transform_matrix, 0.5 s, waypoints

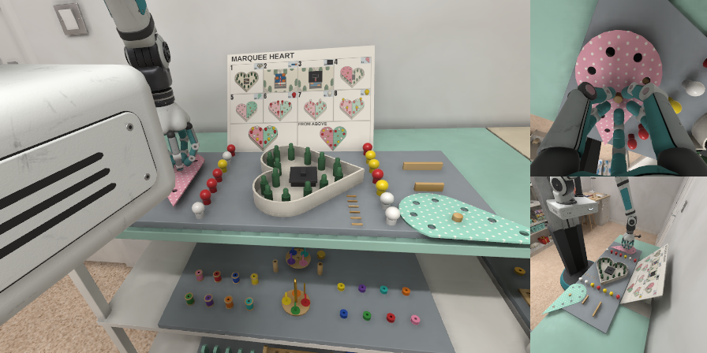R 501 267 864, 0 0 -100, -8 -100 0, 26, tips 0 -21 147, 20 -7 147, 12 17 146, -12 17 146, -20 -7 147. Base. Camera 58 -228 1179, 75 42 -52, 45 -89 -8
matrix: 0.996 -0.085 0.000 0.501 -0.085 -0.996 -0.004 0.267 0.001 0.004 -1.000 0.864; gripper: 0.026; thumb: 0.000 -0.021 0.147; index: 0.020 -0.007 0.147; middle: 0.012 0.017 0.146; ring: -0.012 0.017 0.146; little: -0.020 -0.007 0.147
base: 0.000 0.000 0.000

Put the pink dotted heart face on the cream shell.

matrix: 0.996 -0.085 0.001 0.500 -0.085 -0.996 -0.004 0.267 0.001 0.004 -1.000 0.853; gripper: 0.018; thumb: 0.000 -0.016 0.147; index: 0.015 -0.004 0.147; middle: 0.009 0.013 0.146; ring: -0.010 0.014 0.146; little: -0.015 -0.005 0.147
